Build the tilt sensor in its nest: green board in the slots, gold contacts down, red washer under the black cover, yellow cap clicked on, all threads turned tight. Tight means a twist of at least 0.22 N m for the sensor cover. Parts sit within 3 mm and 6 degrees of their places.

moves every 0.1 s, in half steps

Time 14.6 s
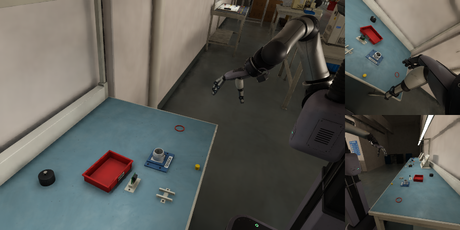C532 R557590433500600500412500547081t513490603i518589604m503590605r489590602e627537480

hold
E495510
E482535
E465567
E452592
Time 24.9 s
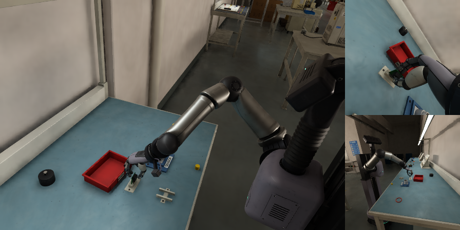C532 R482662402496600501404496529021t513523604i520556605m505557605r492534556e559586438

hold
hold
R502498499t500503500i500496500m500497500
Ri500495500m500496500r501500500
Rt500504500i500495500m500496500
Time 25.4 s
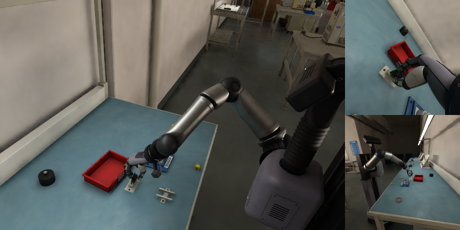C532 R482662402496600501404496528017t513525604i520553605m505554605r491534556e559586438

Rt500503500i500495500m500496500
Rt500503500i500499500m500496500
Rt500503500m500496500
Rt500499500i499498499m501500500
Rt500504499i499495499m500499499r500500499
Rt501508497i499493498m500497498r500500497
Rt501509497m499496498
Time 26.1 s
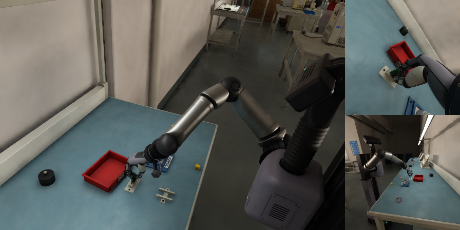C532 R482662402496600501404496529010t513528604i520550606m505551605r492534554e559586438

Rm500496498
Rr500500498
Ri499494498r500500498
Rr500500498
hold
Rm499496499r500500498
hold
R502486499
R503474498r500501498
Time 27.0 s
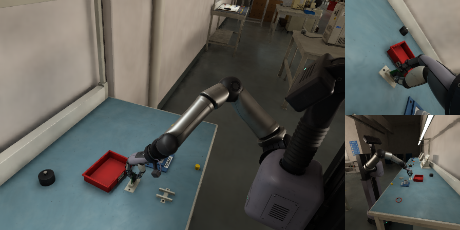C532 R482662402496600501404496528009t513528604i520550605m505550605r492534549e559586438

R503460498e513490508
R506456501
R509458513499502498500
R516458528r499501499
R528456549499500496500
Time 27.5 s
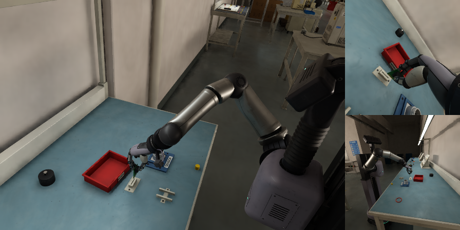C532 R484653405497600501404497529009t513528604i520550605m505550605r492536547e563583441

R538456568498500494500
R540464575e559494557
R538476568499502496500e552502554
R530488557
R526496547
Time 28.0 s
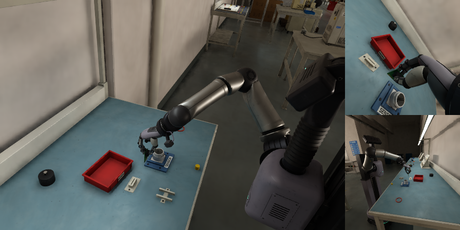C532 R492647419500600500404500530009t513528604i520550605m505550605r491536547e575582452

R530502557
R539506570
R541508576
R538510568500502500500
R528508549e540518531
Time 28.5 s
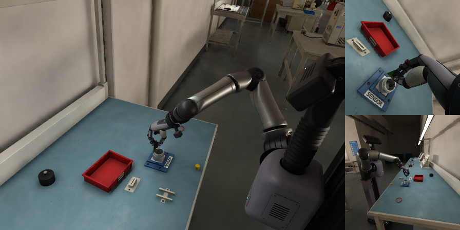C532 R500648434500600500405500530009t513528604i520550605m505550605r491536547e586584461

R518506531
R510502515
hold
hold
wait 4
R502502499501498502500
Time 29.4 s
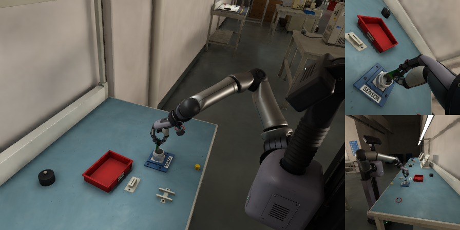C532 R501649437500600500405500531009t513528604i520550605m505550605r491536547e589586463

R502504499502496503500
R502508499503496505500
R502510499
R501510497501498502500
R501510497t500508498
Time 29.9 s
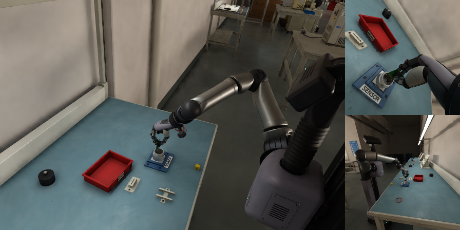C532 R502651437497600502404497528009t513528604i520550605m505550605r491536547e590586464

R501510497
R501510497
hold
hold
hold
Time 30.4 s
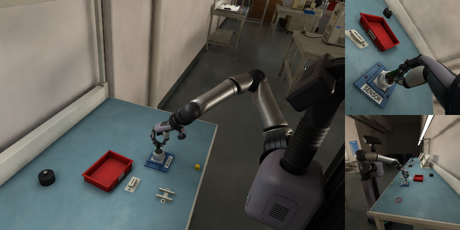C532 R502653437497600501404497528009t512528604i520550605m505550605r491536547e589587464

R501506497
R501516497
R501524497
R499526498
R500522500
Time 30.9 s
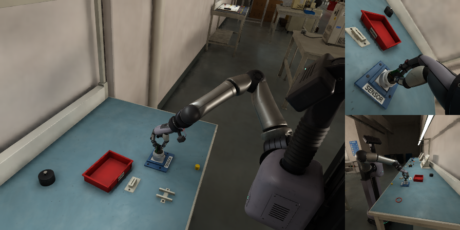C532 R502656437497600501404497528009t512528604i520550605m505550605r491536547e588588464

R500520500t500507498i499497499m500497499
R501514497t500502500i500499500m500499500
R501510497t500499500i500501500m500501500
Rt500498500i500502500m500502500
Rt500496500i500503500m500503500
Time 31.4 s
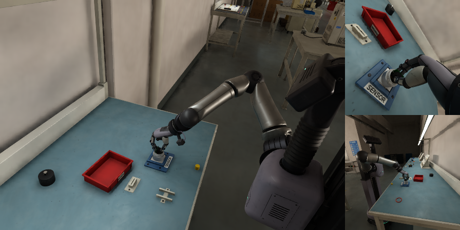C532 R502659437497600501404497528012t512527604i520551606m505551605r491536547e587589465

Rt500495500i500504500m500504500
R499496498t500494500i500507500m500506500r500499504
R499482498m500506500
R499466498r500499504
R501454497r500499505
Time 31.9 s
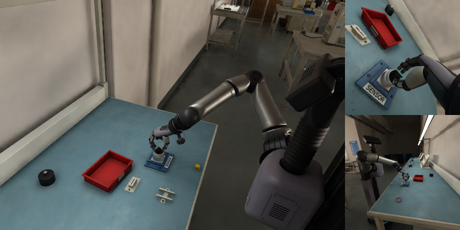C532 R502657437497600501404497528026t512520604i520559606m505559605r491535551e588588464

R501454497e516492502
R501466497r501499504
hold
hold
hold
hold
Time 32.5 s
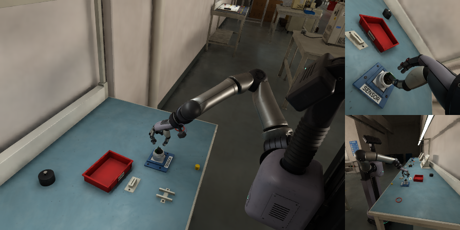C532 R502651437497600501404497528027t512520604i520559606m505559605r492533556e590587464

Rt500496501i499504501m500497498
Rt501488502i498514502m499486489
Rt500478501i495524500m499478473
Rt500475498i494524497m500481465
Rt500481497i495516496m501491473
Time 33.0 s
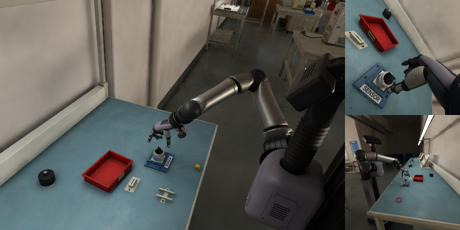C532 R502651437497600501404497528051t512497605i515584606m504536574r492533556e590587464

Rm501498485
hold
Rm500500496
Rm500501497
hold
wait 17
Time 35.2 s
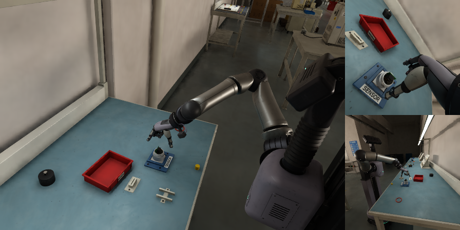C532 R502651437497600501404497528060t512490603i513587604m505537562r492533556e590587464

hold
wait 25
R507500514500490500500t501508500i500493500
R516500535500480500500t501513496i500488494
R528498568499462498500t500516489i500488492
R540498593499448496500t500511492i500492493
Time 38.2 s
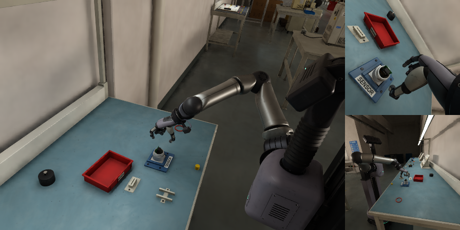C532 R505651445498600501401498514038t513505597i513574599m505537562r492533556e595590468

R546498609499438496500t500505499i500496500m500500499r500500499
R546500609501436497500t500501497i500497495m500499500r499500500e569582543
R537500593500446500500t500501498i500499499m500499500
R530500574500456500500t500500496i500501496m500500501
R523500557502466499500t499500500i500501500
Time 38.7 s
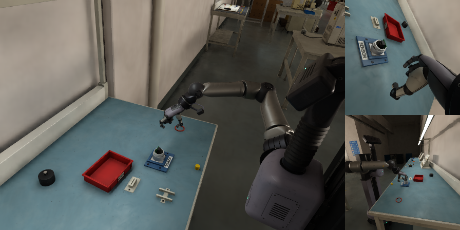C532 R513651466500600499403499474033t513508594i513571595m505536562r491533555e609605477

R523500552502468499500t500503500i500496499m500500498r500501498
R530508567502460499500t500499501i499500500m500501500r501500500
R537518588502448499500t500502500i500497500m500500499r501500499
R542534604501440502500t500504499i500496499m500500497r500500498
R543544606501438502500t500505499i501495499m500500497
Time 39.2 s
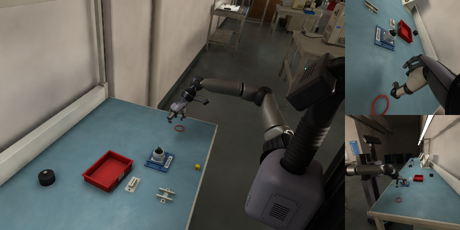C532 R521655483500600500418500443028t513511594i513567594m505537560r492534553e609610478

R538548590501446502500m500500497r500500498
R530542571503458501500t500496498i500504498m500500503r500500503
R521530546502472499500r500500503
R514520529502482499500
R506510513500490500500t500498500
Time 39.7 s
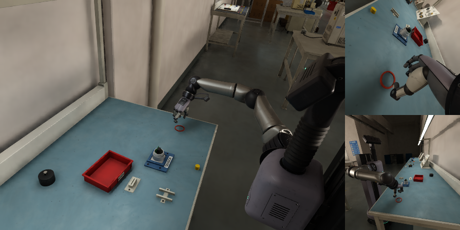C532 R526663496500600500436500423032t513509592i513570592m505537562r491534555e602614479

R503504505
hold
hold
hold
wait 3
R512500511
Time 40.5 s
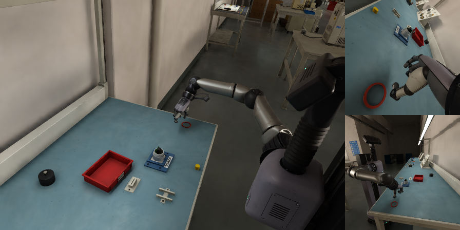C532 R526664497500600500437499423033t513508592i513570592m505537562r491534555e601614479

R525502524
R541506540
R548510547
R541522540502500499500
R527534526
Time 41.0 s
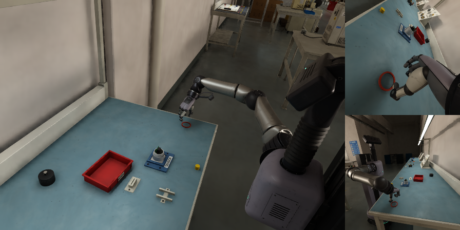C532 R533665504500600499437499423033t513508592i513570592m505537562r491534555e603616479

R512540511
R505540504
R500532500
R501526497
R501520497
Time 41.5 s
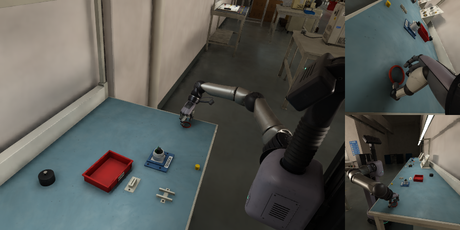C532 R535674507500600500437500423033t513508592i513570592m505537562r491534555e603618479

R501516497
R501510497
hold
hold
Rt500504499i500496499
Rt500505498i500495499
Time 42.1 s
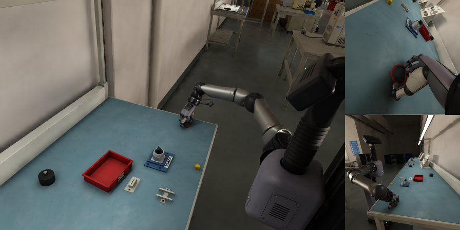C532 R535676507500600500437500423033t513508592i513570592m505537562r491534555e603619479

R499500498
Rt500500501i500499500
Rt500502501i501497500m500500498r500500498
Rm500500497
Rt500505499i501495499r500500497
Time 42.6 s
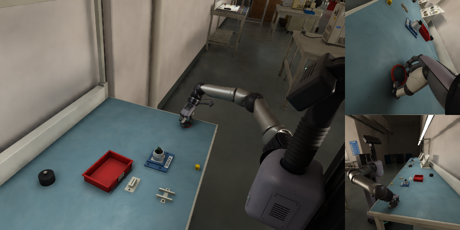C532 R535676507500600500437500423029t513511591i513568592m505537561r491534555e603619479

Rm500500497
Rr500500498
Rm500500497r500500498
Rr500500498
hold
Rm500500498r500501498
R501494497e501504502
R501486497e504506502
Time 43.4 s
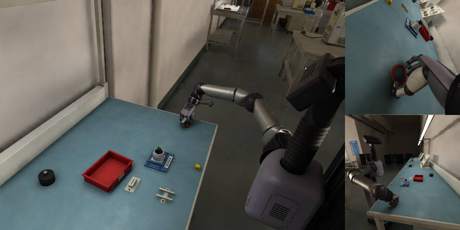C532 R535676507500600500437500423028t513511591i513568592m505537555r491535549e603619479

R501478497e506502501
R501472497e503494501
R499472496t500505499i500494499m500501499r500501499
R496472491500502500500
R492468481500506500500
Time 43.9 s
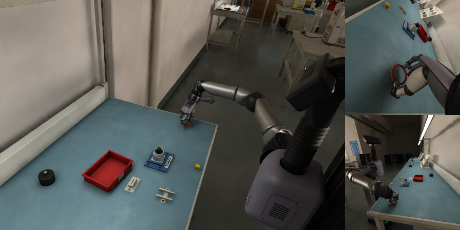C532 R535671506500600500437500423029t513512591i513568592m505537554r491536548e604618479

R487460470500512500500
R476442449500518500500
R464426428500526500500
R453424404500536500500
R447432387500542500500
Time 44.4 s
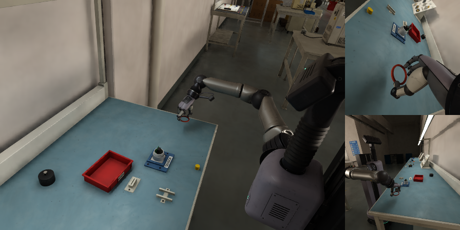C532 R530660497500600500427501431029t513512591i513568592m505538554r491536548e610614479

R447452384498542501500
R451468393498538501500
R462484417498530501500
R470492436498524501500e494494499
R474498443498520501500
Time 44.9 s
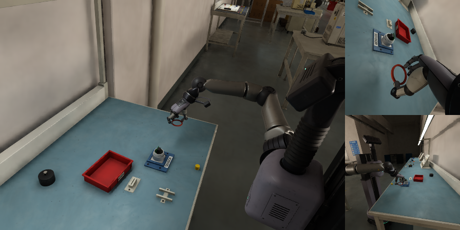C532 R520652474500600500410500455029t513512591i513568592m505538554r491536548e612609478

R472500439501522502500
R460502418503530501500
R451504396504538502500
R444510379507544503500
R443514377509544503500e421426464
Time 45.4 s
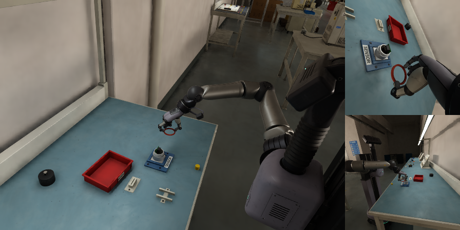C532 R511653456500600503403501478029t513512591i513568592m505538554r491536548e605602475

R451516393509538503500e416432457
R461516416509530503500e425448459
R473512441507522503500
R484508461506516501500
R490504478
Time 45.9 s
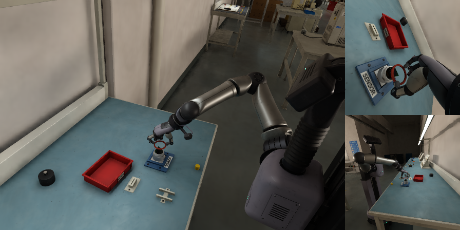C532 R503656439500600509400500498029t513512591i513568592m505538554r491536548e590590467

hold
hold
hold
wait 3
R501504497506500501500
R502508496513500501500
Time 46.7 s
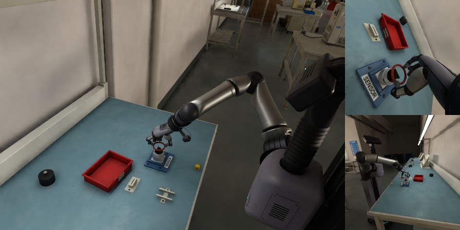C532 R502657438500599511400500501029t513512591i513568592m505538554r491536548e589590466

R501514494517500501500
R501514494519500500500
R500518493516500499500
R501518494512500499500
R501518494507500500500
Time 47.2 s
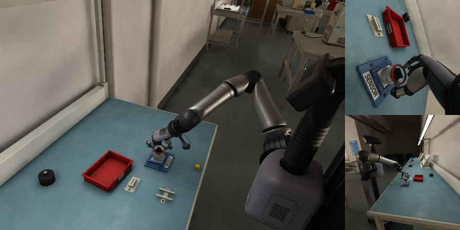C532 R502660437500597522400500501029t513512591i513568592m505538554r491536548e585588463

R501514497
R502510499503500501500
R501506502
R499504503
R499502503
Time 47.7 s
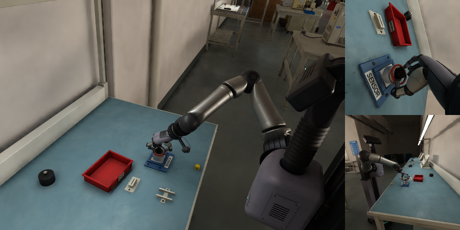C532 R502662438500597524400499501029t513512591i513568592m505538554r491536548e584588463

R499502503
R501502502497500499500
R500504500490500499500
R500504500481500500500
R500504500477500501500
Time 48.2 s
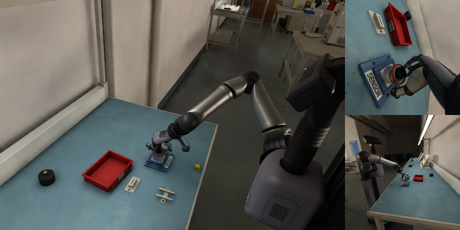C532 R502664438500598519400500501029t513512591i513568592m505538554r491536548e585590465

R500502500474500500500
R500502500481500500500
hold
R501500497
hold
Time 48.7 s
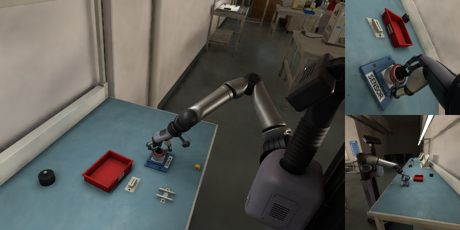C532 R502664438499600507400499501029t513512591i513568592m505538554r491536548e588592467

Rt498504499i501493498r500500499
Rt499503500i501495499
R501496497t500501500i500498500r499500500
Rt501499500i500501500r500500501
R501494497t501498500i500503500
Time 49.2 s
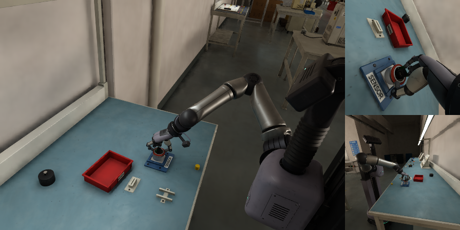C532 R502664438499600507400499501029t513511591i513568592m505538554r491536548e588592467

R501492497t500496501i500504502
R499488498t500494505i500506506m500499503r500499502
R499488498m500499505r500499504
R499490498t500496504m500499506r500498505
Rm500500505r500499504
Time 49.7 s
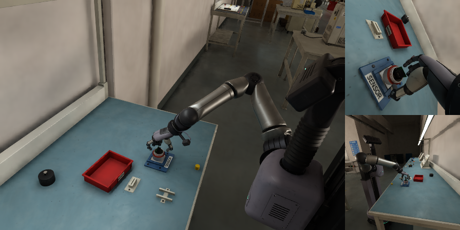C532 R502662438499600507400499501038t513505596i513575598m505537558r491535552e588591467

Rm500500504r500499503
Rr500500502
hold
R501496497
R501480497
R501458497e514492500
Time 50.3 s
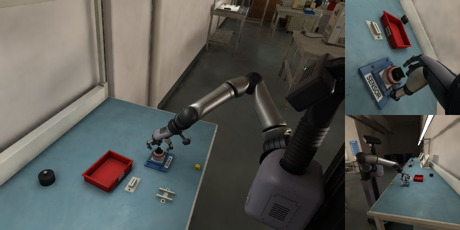C532 R502660438499600507400499501039t513504597i513575598m505537562r491534555e589591467

R502430499496500501500e523490502
R500414500492500498500e527490501
R500418500489500498500e526492502
R499436498489500498500
R499460498
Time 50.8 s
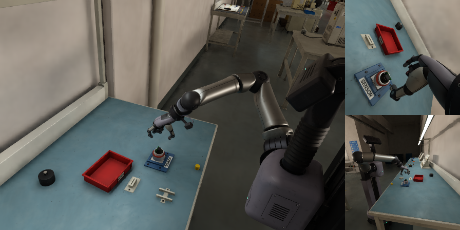C532 R502645438500600501400500501039t513504597i513574598m505537562r491534555e593589467

hold
hold
hold
R501500497
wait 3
R499500496
hold
hold
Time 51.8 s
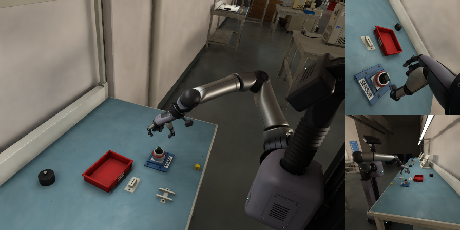C532 R502644438500600500400500501039t513504597i513574598m505537562r491534555e594589467

hold
hold
B502505500
B505515500
B508527500
B512537500
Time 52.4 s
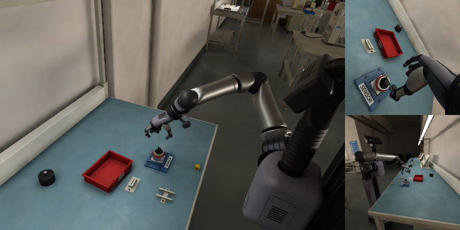C532 R498644434500600500400500501039t513504597i513574598m505537562r491534555e589589463

R497500495 B515546500
B517553499
B519558499
B520562500
B521564500
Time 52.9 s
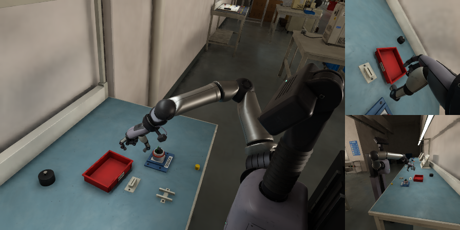C532 R480644415500600500400500501039t513504597i513574598m505537562r491534555e569589441

B521565500
B520563500
B519558500
B517552499
B514545499
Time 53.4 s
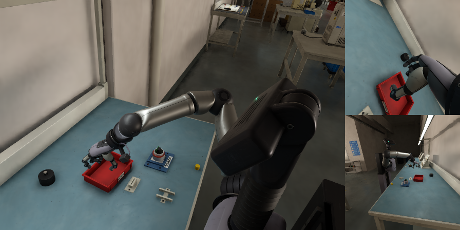C532 R455644390500600501400500501039t513504597i513574598m505537562r491534555e545589418

B511536500
B509526500
B505515500
hold
hold
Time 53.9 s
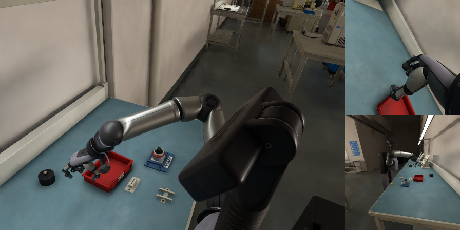C532 R444644379501600501400501502039t513504597i513574598m505537562r491534555e537589408

hold
hold
hold
R486506504500502500500t500497503i500504504
R470514513500504500500t500496504
